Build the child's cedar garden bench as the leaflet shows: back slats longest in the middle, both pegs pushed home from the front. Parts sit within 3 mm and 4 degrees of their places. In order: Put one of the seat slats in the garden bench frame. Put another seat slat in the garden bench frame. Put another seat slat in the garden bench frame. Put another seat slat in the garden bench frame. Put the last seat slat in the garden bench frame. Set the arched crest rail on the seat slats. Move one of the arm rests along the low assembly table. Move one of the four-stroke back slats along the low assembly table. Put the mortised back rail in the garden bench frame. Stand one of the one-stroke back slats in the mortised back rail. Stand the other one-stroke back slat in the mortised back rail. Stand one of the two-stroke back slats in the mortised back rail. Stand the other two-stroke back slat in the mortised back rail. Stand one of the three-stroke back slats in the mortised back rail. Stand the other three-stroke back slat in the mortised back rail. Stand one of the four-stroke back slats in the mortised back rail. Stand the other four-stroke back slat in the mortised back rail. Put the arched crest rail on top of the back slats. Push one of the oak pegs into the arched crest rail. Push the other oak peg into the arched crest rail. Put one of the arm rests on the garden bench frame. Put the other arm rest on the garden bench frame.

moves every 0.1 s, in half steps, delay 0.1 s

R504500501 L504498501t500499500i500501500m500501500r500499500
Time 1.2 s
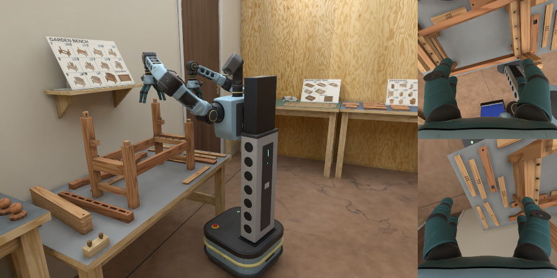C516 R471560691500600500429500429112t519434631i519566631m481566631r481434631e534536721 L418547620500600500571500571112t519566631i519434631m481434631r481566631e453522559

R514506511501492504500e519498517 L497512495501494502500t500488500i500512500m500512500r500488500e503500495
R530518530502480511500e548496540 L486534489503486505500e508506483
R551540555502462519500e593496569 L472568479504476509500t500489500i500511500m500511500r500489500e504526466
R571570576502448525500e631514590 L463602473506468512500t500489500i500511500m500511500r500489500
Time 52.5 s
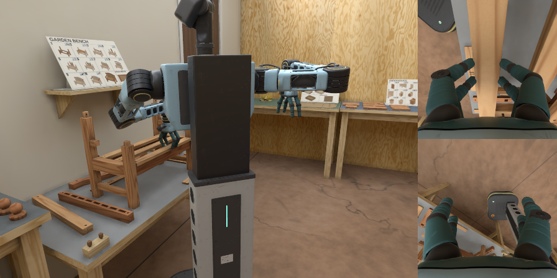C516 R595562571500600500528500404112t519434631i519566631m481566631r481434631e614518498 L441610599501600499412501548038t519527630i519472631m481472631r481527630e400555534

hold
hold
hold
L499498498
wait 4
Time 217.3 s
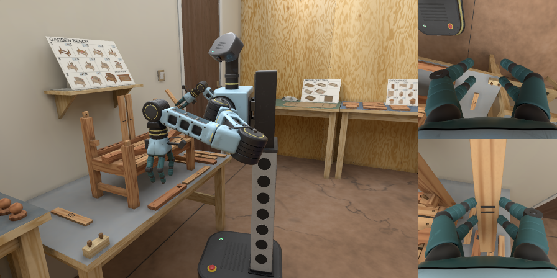C516 R447570699428560535536489593034t519476630i519526631m481525631r481475630e540590667 L456591449500600500476500403044t518530631i519470631m481470631r481530631e526562433

B475540508
B480532507
B484524505
B490516503
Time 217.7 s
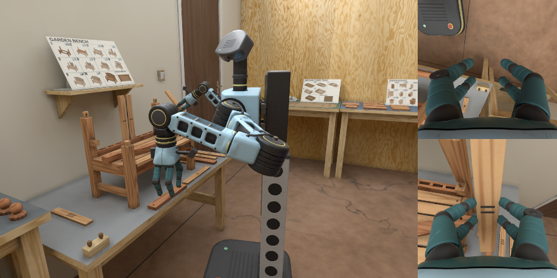C516 R451569678427560533534489593034t519476630i519526631m481525631r481475630e544590648 L465591428500600500479500402044t518530631i519470631m481470631r481530631e535562414

hold
hold
hold
hold
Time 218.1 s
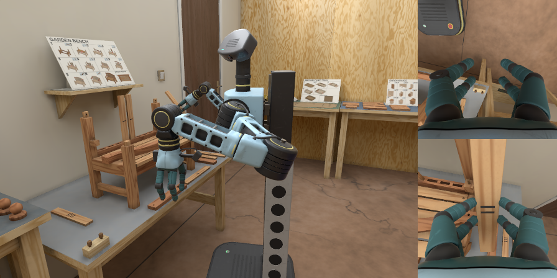C516 R451570673427560533533489594034t519476630i519526631m481525631r481475630e545590643 L467591424500600500479500402044t518530631i519470631m481470631r481530631e538562410

hold
hold
hold
hold
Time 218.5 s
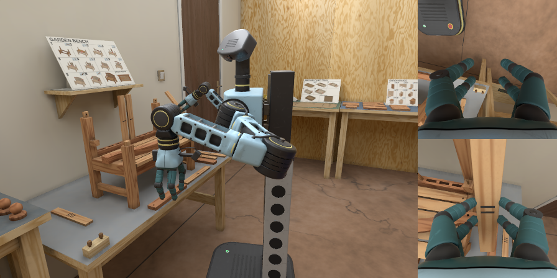C516 R451570673427560533533490594034t519476630i519526631m481525631r481475630e545590643 L467591424500600500479500402044t518530631i519470631m481470631r481530631e538562410

R483490484504500509500
R463478465508502518500
R436464440513502532500
R411458422515504540500
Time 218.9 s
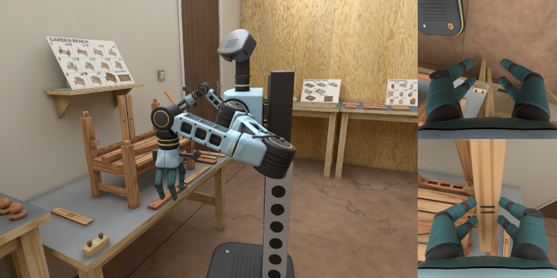C516 R449569672426558534534489593034t519476630i519526631m481525631r481475630e544590643 L467591424500600500479500402044t518530631i519470631m481470631r481530631e538562410

R393458405518504547500
R377464391519506552500
R369476381517506551500
R364488376513506550500
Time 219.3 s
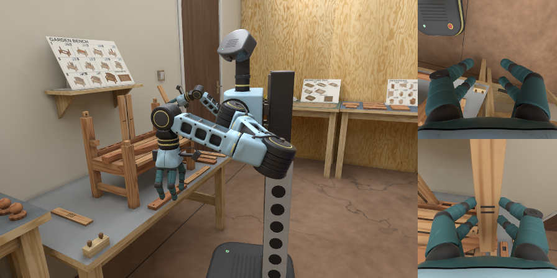C516 R434563660417538541540489591034t519476630i519526631m481525631r481475630e537593641 L467591424500600500479500402044t518530631i519470631m481470631r481530631e538562410

R360504377510506547500
R359516383508506543500e396546400
R364526405508504537500e407532405
R372532431505502530500e421516418
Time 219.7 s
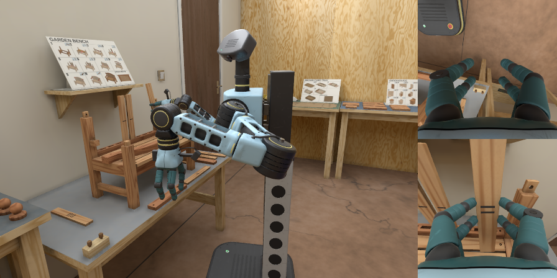C516 R415562645413517546545494589034t519476630i519526631m481525631r481475630e520600629 L467591424500600500479500402044t518530631i519470631m481470631r481530631e538562410

R394534463505500522500
R417532487
R449524498
hold
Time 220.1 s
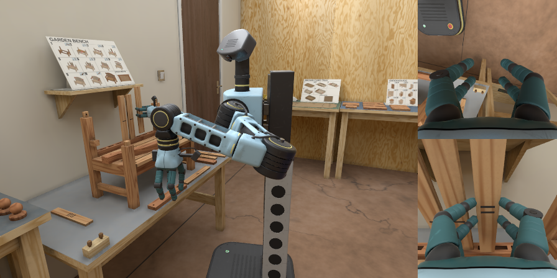C516 R394567635412501548548498588034t519476630i519526631m481525631r481475630e509602618 L467591424500600500479500402044t518530631i519470631m481470631r481530631e538562410

hold
Ri500469486m500469486r500528489
R501500502
hold
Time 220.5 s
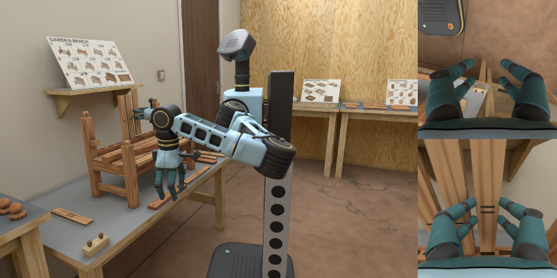C516 R391568635412500548548498588033t519476630i519525630m481525630r481475630e507602617 L467591424500600500479500402044t518530631i519470631m481470631r481530631e538562410

hold
hold
R503498503
R503498505
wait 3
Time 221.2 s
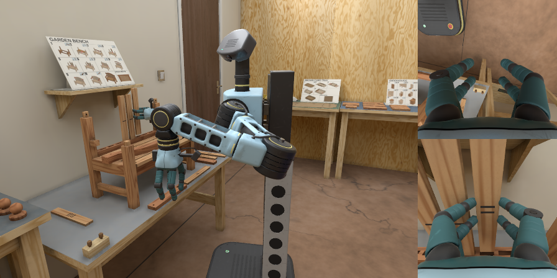C516 R391568635412500548548498588033t519476630i519525630m481525630r481475630e507602617 L467591424500600500479500402044t518530631i519470631m481470631r481530631e538562410

hold
R504502501
R504506501
R504510501498500500500
R504512501
R504514501
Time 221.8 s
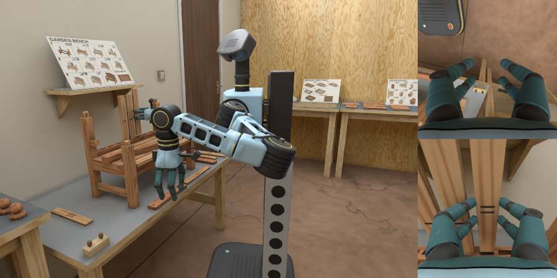C516 R391569635412500548548498588033t519476630i519525630m481525630r481475630e508602617 L467591424500600500479500402044t518530631i519470631m481470631r481530631e538562410

R504514501
R504516501
R501516502
R501516502
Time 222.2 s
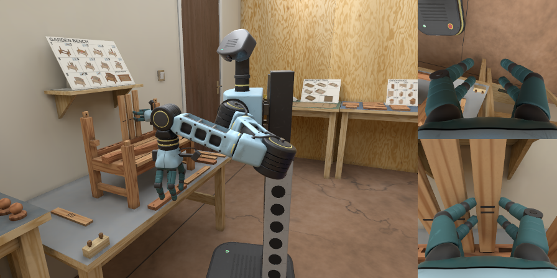C516 R391571635412501548548499588033t519476630i519525630m481525630r481475630e509603616 L467591424500600500479500402044t518530631i519470631m481470631r481530631e538562410

R501516502
R502516500
R504516501
R504516501
